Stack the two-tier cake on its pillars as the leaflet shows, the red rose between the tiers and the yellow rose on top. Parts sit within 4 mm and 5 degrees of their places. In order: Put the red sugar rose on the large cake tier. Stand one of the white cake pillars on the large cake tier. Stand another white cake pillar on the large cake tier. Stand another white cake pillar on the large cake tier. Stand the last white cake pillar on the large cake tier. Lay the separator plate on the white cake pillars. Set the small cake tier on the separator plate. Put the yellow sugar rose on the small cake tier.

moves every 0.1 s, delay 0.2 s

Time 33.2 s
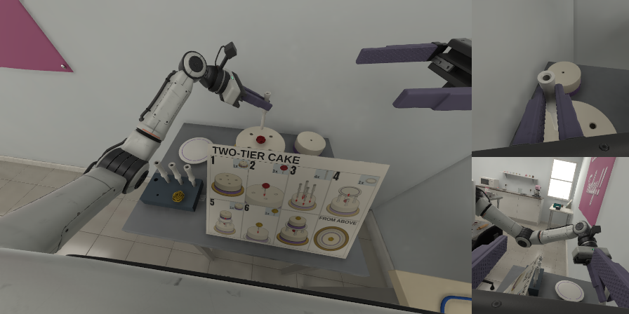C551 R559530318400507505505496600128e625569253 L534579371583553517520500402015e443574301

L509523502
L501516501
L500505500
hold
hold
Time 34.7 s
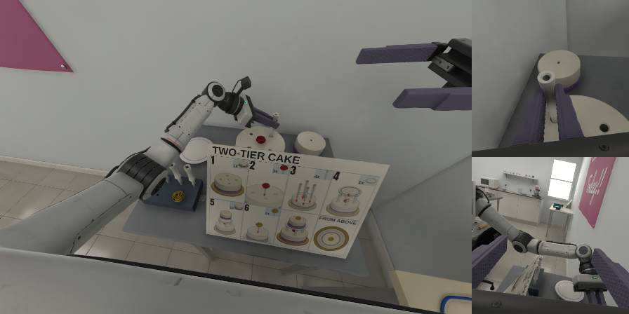C551 R559530318400507505505496600128e625569253 L541604372584552514517500401015e449580297

L500514500
hold
hold
hold
hold
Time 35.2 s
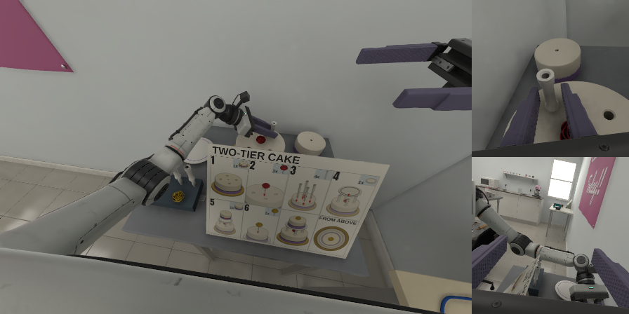C551 R559530318400507505505496600128e625569253 L541611372584552514517500401033e451581295

hold
L489491498
L476482496e475504499
L465477493500499499500
L460475488500499497500
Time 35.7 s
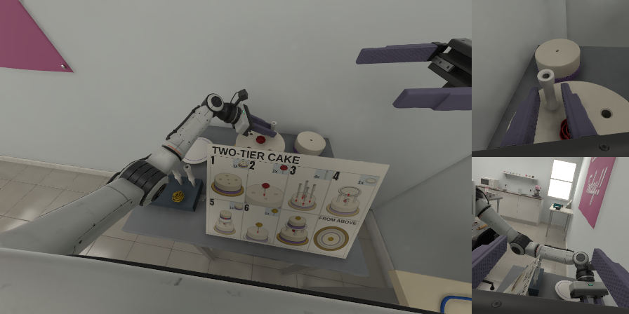C551 R559530318400507505505496600128e625569253 L536607371584552515517500401033e445582295

L457475484500498496500
L456478481501497494500
L456479480501497493500
L456480480501497493500
L456481480501497494500
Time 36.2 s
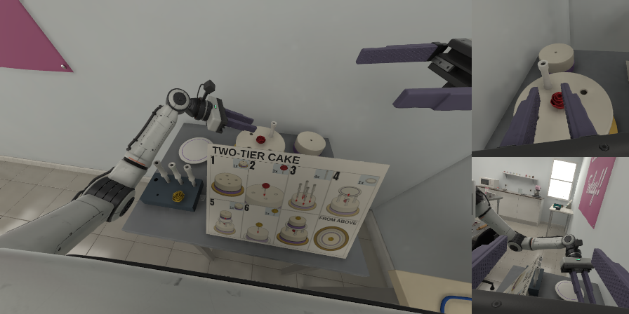C551 R559530318400507505505496600128e625569253 L513594363587545521523500403033e424590285

L456483479501496494500
L455485478501495495500
L454488477500494496500
L454493476500492498500
L454497475500490499500
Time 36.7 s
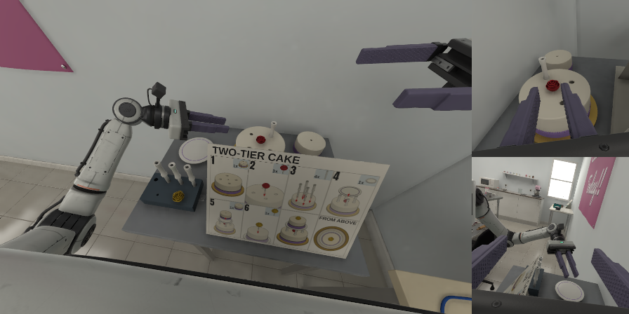C551 R559530318400507505505496600128e625569253 L489585350588537530532500405033e406595267

L455500474499489500500
L455504474499488502500
L455509473498487503500
L455512472497485504500
L456514472496484505500
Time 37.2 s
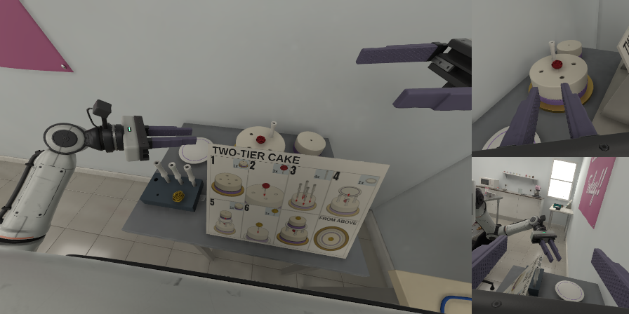C551 R559530318400507505505496600128e625569253 L462587334577540550554500416033e392594239

L456515472496484505500e506499443
L456517472495484505500e514500444
L457519474495484505500
L467524484496486504500
L481529496496489503500
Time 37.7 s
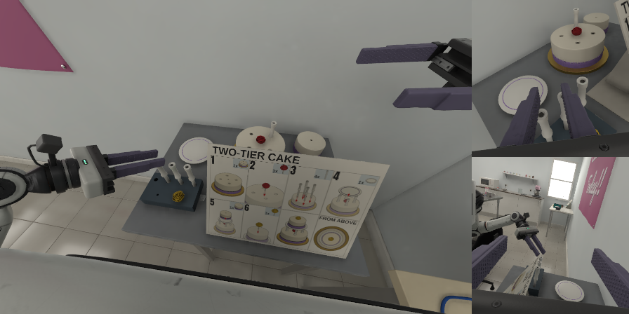C551 R559530318400507505505496600128e625569253 L442594320558550565575500434033e396593208

L496531509497493502500
L507529516
L511524517
L510519515
L506511508
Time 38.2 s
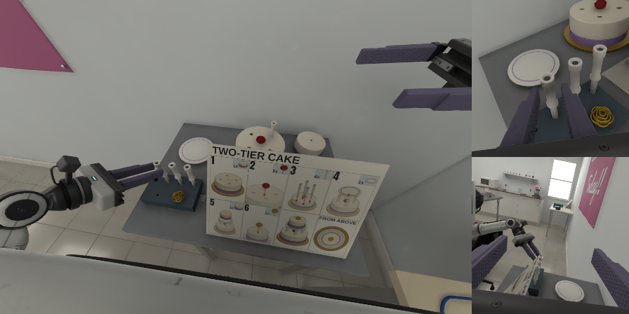C551 R559530318400507505505496600128e625569253 L440609323549554569581500442033e402596206

hold
L500500500
hold
L500500500500500500467
hold
hold
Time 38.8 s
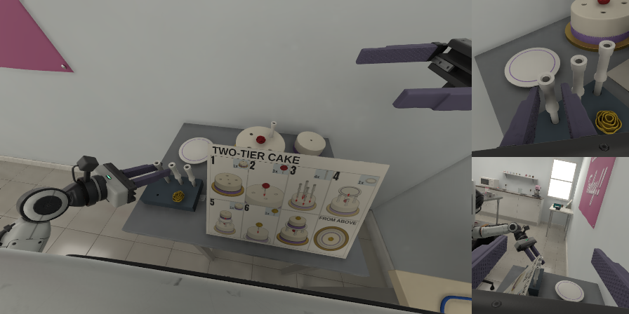C551 R559530318400507505505496600128e625569253 L442612326549554569581500442033e403598208

hold
L500498500
L500485500
L501470501
L508464507500503500500
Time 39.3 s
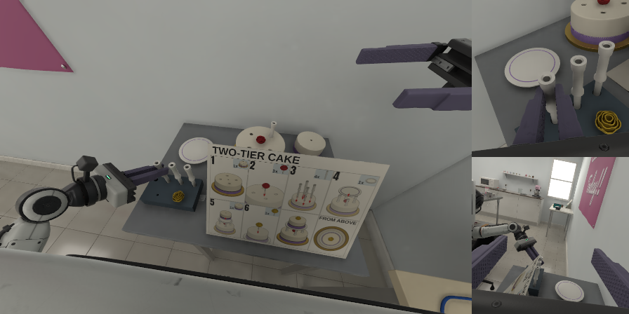C551 R559530318400507505505496600128e625569253 L442610326549554569581500442015e402597208

L517466514500506500500
L529475524500510499500
L538484531500513499500
L542488534501514500500
L544489534501515500500
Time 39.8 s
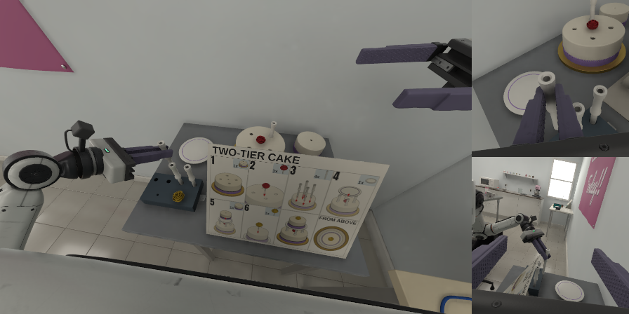C551 R559530318400507505505496600128e625569253 L453594336558554561573500431015e393595233

L546489531500515500500
L548490528500515499500
L551491523501515499500
L554491517501515499500
L556492511501515500500
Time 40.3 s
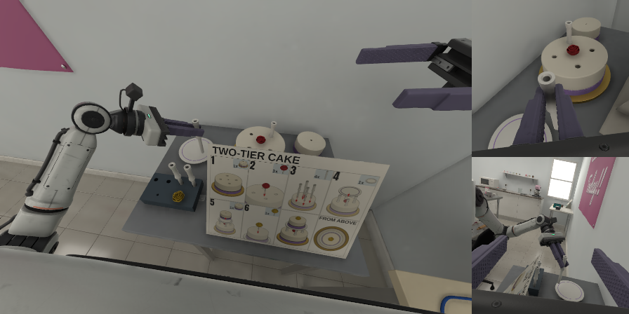C551 R559530318400507505505496600128e625569253 L478589352573554543551500414015e400591266

L557493506501515500500
L558494500500514499500
L558495495500513499500
L558495493501513500500
L557495492501513500500
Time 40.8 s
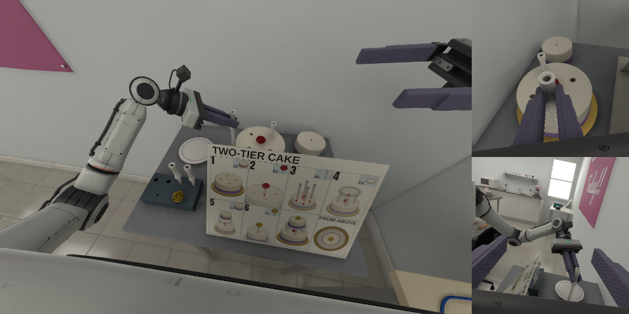C551 R559530318400507505505496600128e625569253 L508585355582554522526499403015e419588285

L556496492500512500500
L552497493500511500500
L537504495500508499500
L520511497500505499500
L508510499
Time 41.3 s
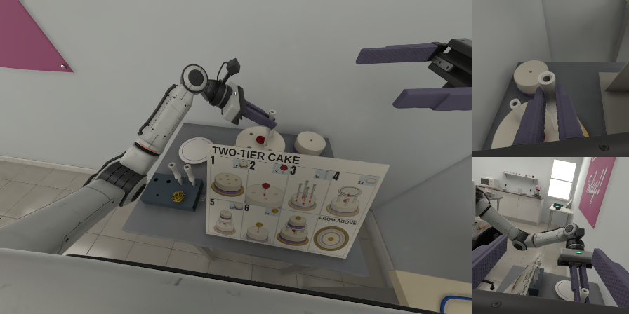C551 R559530318400507505505496600128e625569253 L535584352584554504505500400015e438582295

hold
hold
hold
L499505500
L499510499
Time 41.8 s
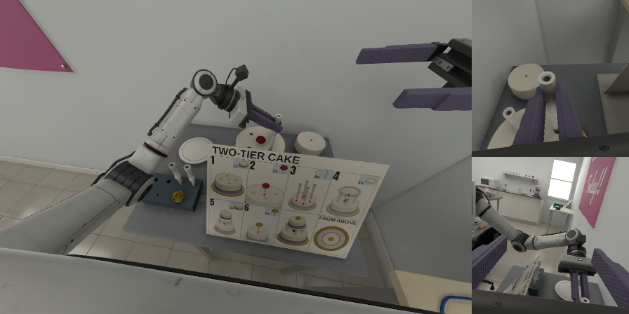C551 R559530318400507505505496600128e625569253 L538587352585553502503500400015e440582295

L499511500
L500511500
L500517500
L500524500
L500530500
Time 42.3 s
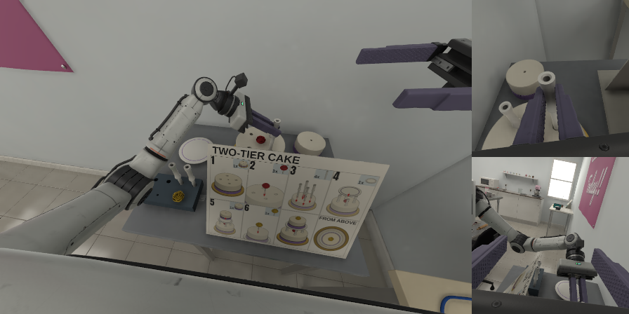C551 R559530318400507505505496600128e625569253 L537595352585553502503500400015e440585293

L500533500
L500530500
L500524500500500501518
L500513499
L499504500
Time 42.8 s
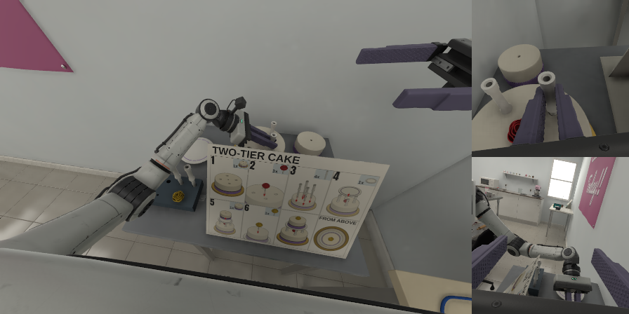C551 R559530318400507505505496600128e625569253 L538609352585553502503500400015e441590289

hold
hold
L500500500
hold
hold
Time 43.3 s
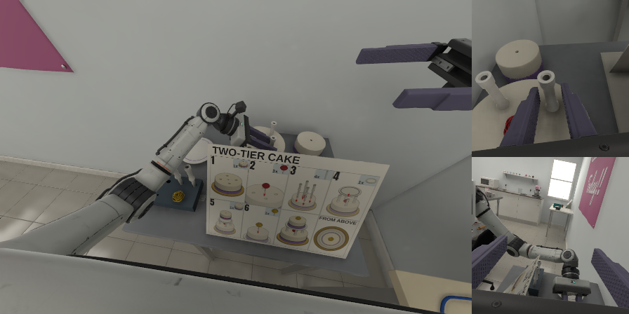C551 R559530318400507505505496600128e625569253 L537610352584554502503500400033e441590288

L489491500
L476481500
L465473499
L459470498500499499500
L455470497500497498500
L454472494500496498500
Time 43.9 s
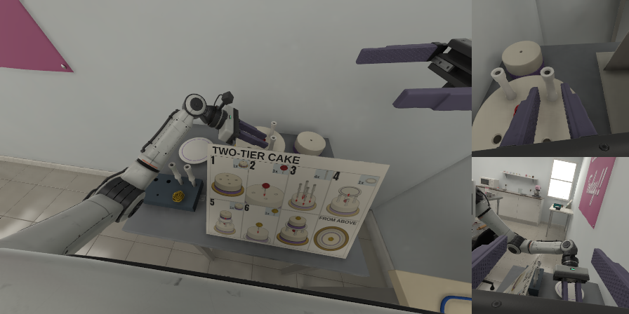C551 R559530318400507505505496600128e625569253 L523600351584553503504500400033e431589288

L453474491500495498500e462500486
L453477489500493497500e460501480
L452480488500491495500
L452482486500489495500
L451485483500487494500
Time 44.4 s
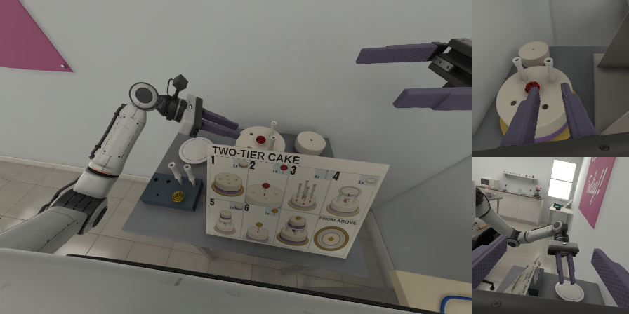C551 R559530318400507505505496600128e625569253 L498586346586549515517501401033e410590277

L451488482501486494500
L451492481501486495500
L451496480501485496500e478505442
L453506477500484499500e486506438
L457517475498484502500e493505437
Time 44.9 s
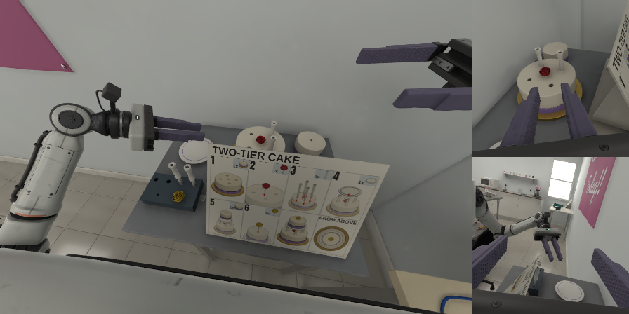C551 R559530318400507505505496600128e625569253 L471580335583541539542500409033e393593249

L462528473496484506500e500504439
L467536473494485508500
L472540475493486508500
L477541480493487507500
L492538494495491505500
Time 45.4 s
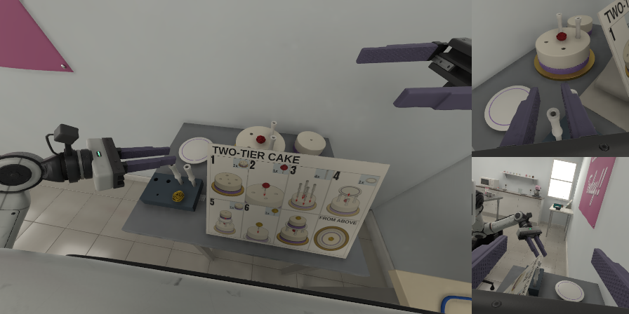C551 R559529318400507505505496600128e625569253 L451597320562553558568500427033e394595217

L506533507497496503500
L513527514
L513520513
L508511507
hold
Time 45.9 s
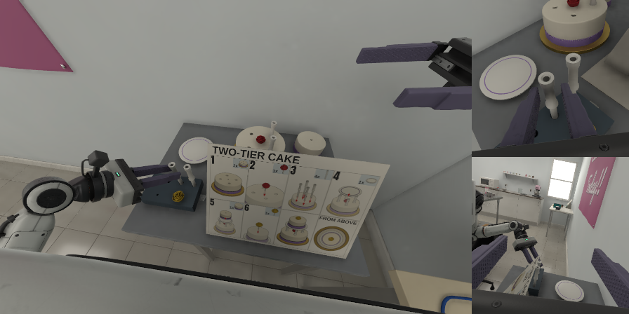C551 R559529318400507505505496600128e625569253 L455612323557558559572500431033e400598214

hold
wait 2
L499500501
L499500502
L499499502
hold
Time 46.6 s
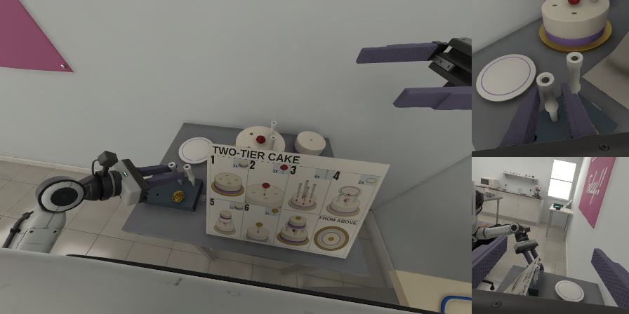C551 R559529318400507505505496600128e625569253 L454612324557558559572500431033e400598215

hold
hold
L500501500500500500467
hold
hold
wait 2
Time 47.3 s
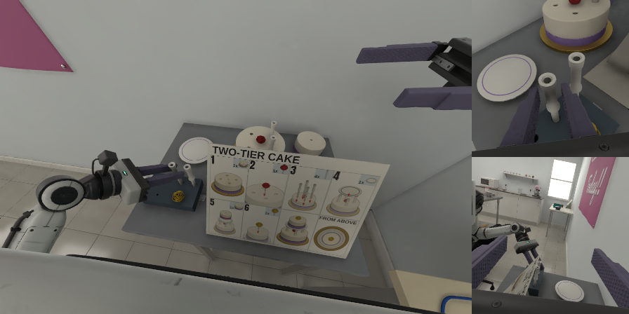C551 R559529318400507505505496600128e625569253 L454612324557558559572500431033e400598215

hold
L500492500
L500480500
L501472502
L504470507500501500500
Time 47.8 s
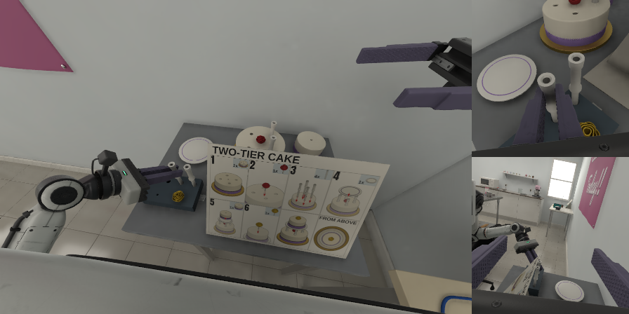C551 R559529318400507505505496600128e625569253 L454608324556558559572500431015e399598217

L510476518500503500500
L518488532500504500500
L523496541500505500500
L525497543501506500500
L528495541501505499500
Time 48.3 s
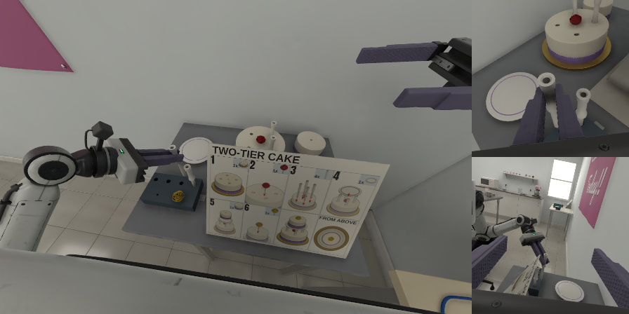C551 R559529318400507505505496600128e625569253 L461598337559558555568500427015e395597240

L532493538500505499500
L536491534500505500500
L540489530501504500500
L543487525501503500500
L544485521501503500500
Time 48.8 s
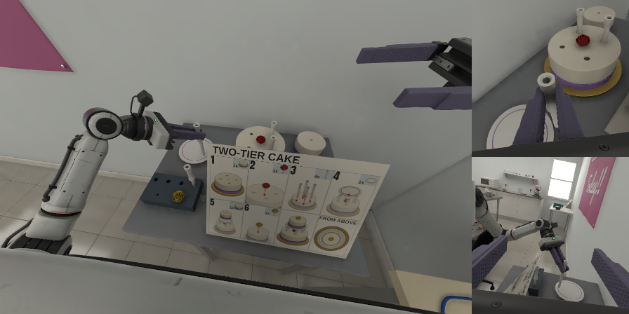C551 R559529318400507505505496600128e625569253 L476595355564558550561500421015e406595267

L545484520500503499500
L546484519500503499500
L546484519501503500500
L546483519501503500500
L544486518500503499500
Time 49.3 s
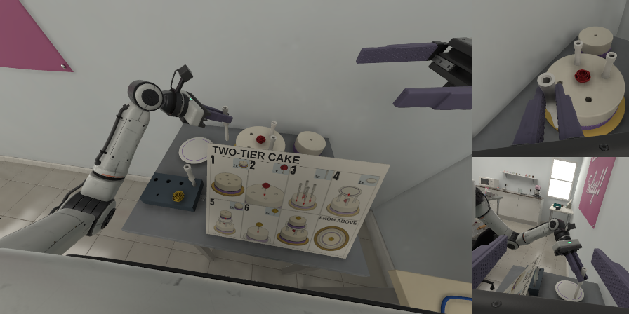C551 R559529318400507505505496600128e625569253 L500587367567558546556500417015e424589286

L540493516500503499500
L531503512501502500500
L517514507501501500500
L507516503
L502510500
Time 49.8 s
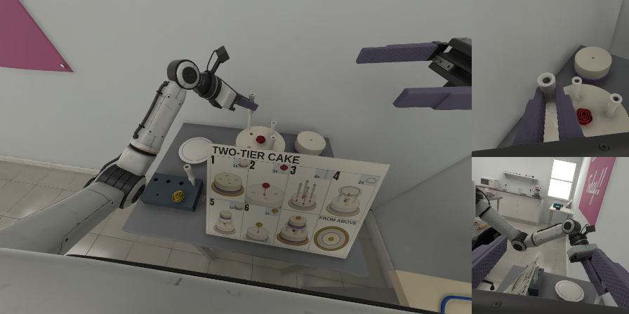C551 R559529318400507505505496600128e625569253 L519583376569558543552500415015e437584294

hold
hold
hold
L500504500
L500509500
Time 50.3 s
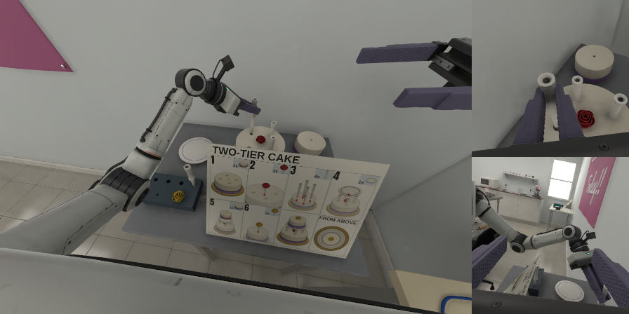C551 R559529318400507505505496600128e625569253 L520587377569558543552500415015e438585293

L500511500
L500511500
L500517500e496504495
L500525500
L499530500
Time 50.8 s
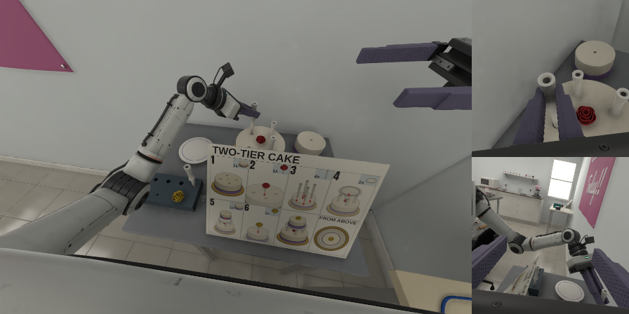C551 R559530318400507505505496600128e625569253 L520594377569558543552501415015e437587291

L500532500
L500529500
L500523500500500500518
L499513500
hold
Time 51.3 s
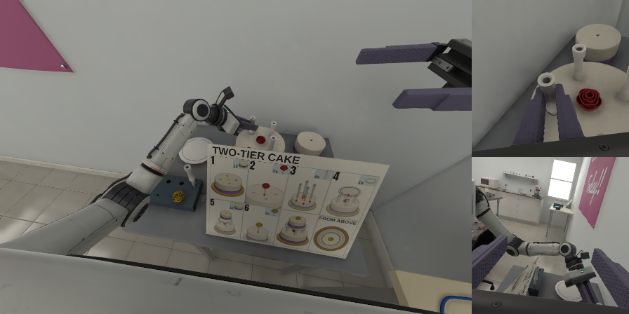C551 R559530318400507505505496600128e625569253 L520609377570558543552500415015e437592286

hold
hold
hold
hold
hold
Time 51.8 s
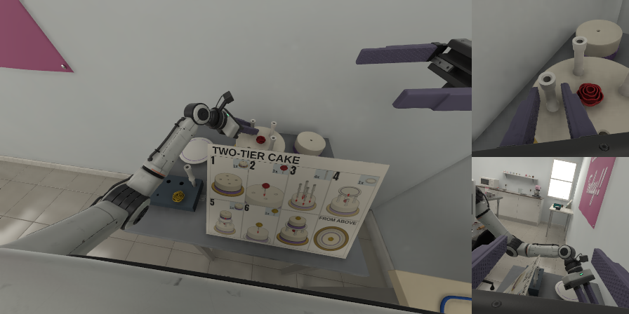C551 R559530318400507505505496600128e625569253 L520610377570558543552500415033e437593285

hold
L492489495
L483479489
L473472483
L467470478500501499500
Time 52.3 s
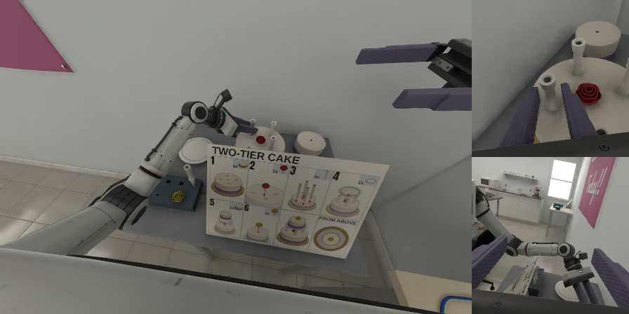C551 R559530318400507505505496600128e625569253 L516606374570558543552500415033e434593285

L464474474501503498500e464502487
L462479471501503497500
L461483468501503497500
L461486467501504497500
L461490466501503497500
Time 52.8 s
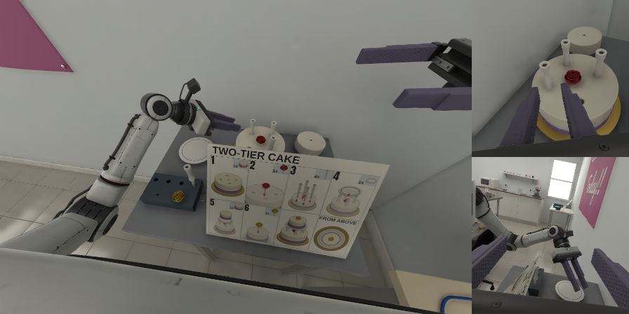C551 R559530318400507505505496600128e625569253 L497593360573554542550500413033e416595276

L461493465
L462496462
L464500461499499500500
L465505460498497502500
L466508459498495503500
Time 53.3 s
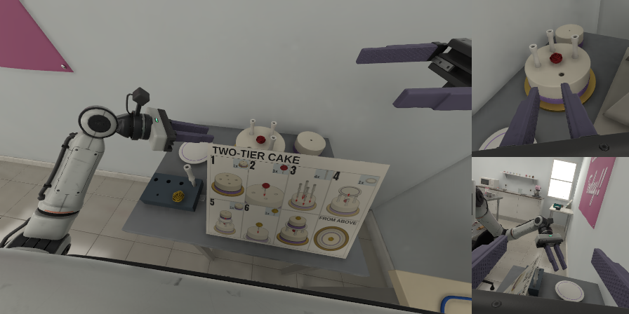C551 R559530318400507505505496600128e625569253 L477589340574552542549500413033e398595255

L468511459497494504500
L471515460497493505500
L480523469497494504500
L491529481497495503500
L504531496498497502500
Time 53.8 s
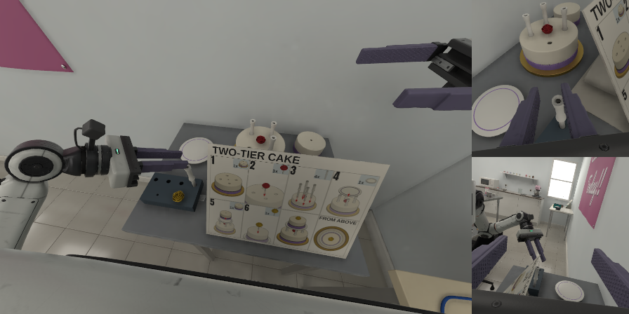C551 R559530318400507505505496600128e625569253 L462596319566559548558500419033e392594227

L513531507
L515527511
L513521509
L507512505
hold
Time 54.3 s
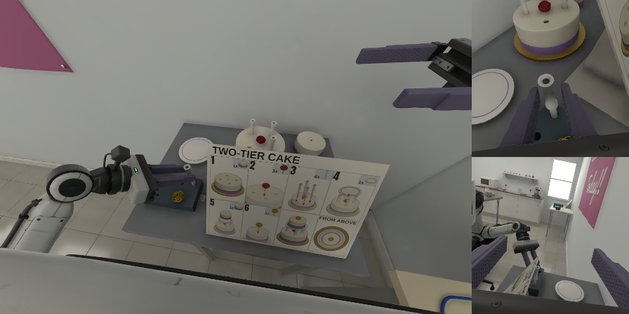C551 R559530318400507505505496600128e625569253 L467612321563561548560500420033e397598224

L500500500
hold
hold
L500500501
L499500502
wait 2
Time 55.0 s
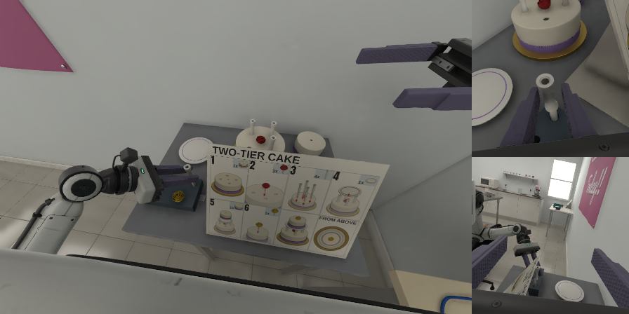C551 R559530318400507505505496600128e625569253 L467612322563561548561500420033e398598224

hold
L500500500500500500467
hold
hold
hold
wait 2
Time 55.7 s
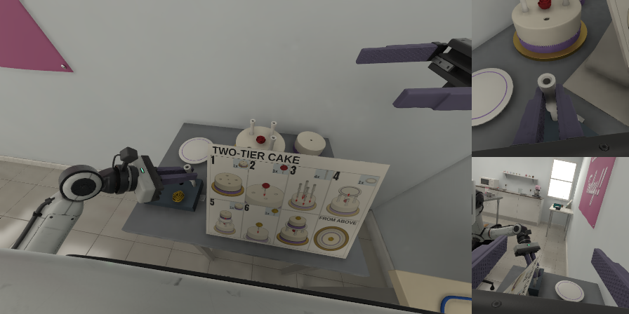C551 R559530318400507505505496600128e625569253 L467612322563561548561500420015e398598224

L500492500
L500478500
L501467505
L502464513500502500500
L504468526500504500500
L507479540500506500500
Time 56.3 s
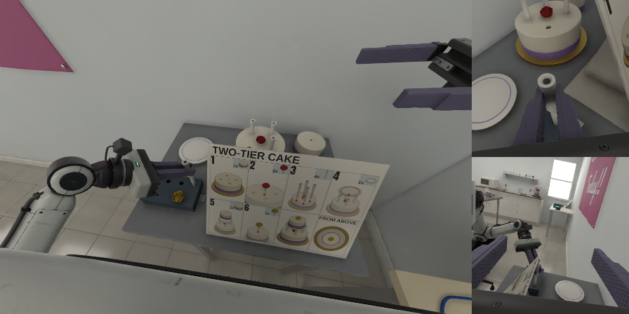C551 R559530318400507505505496600128e625569253 L467602323563561548560500420015e395597234

L512485547500507500500
L519485546500507499500
L528484538501506500500
L539484528501505500500
L547484518501504500500
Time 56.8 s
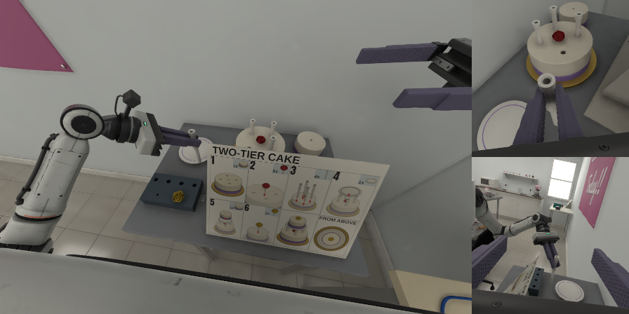C551 R559530318400507505505496600128e625569253 L476590347569561539549499413015e399591266

L551483511501504499500
L552484507501504499500
L553484506500504500500
L551489505500504500500
L546498505500504499500
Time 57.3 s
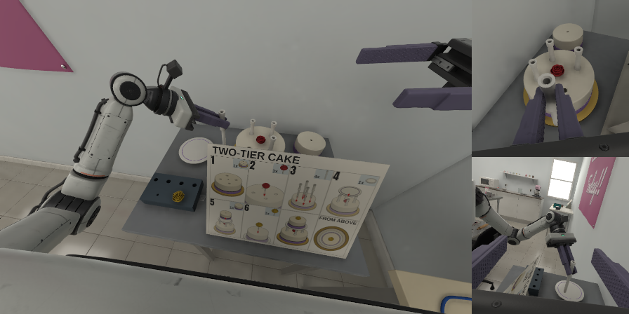C551 R559530318400507505505496600128e625569253 L499582353572561534543500410015e417587285

L534509504501503499500
L519519502
L507520500
L501511499
hold
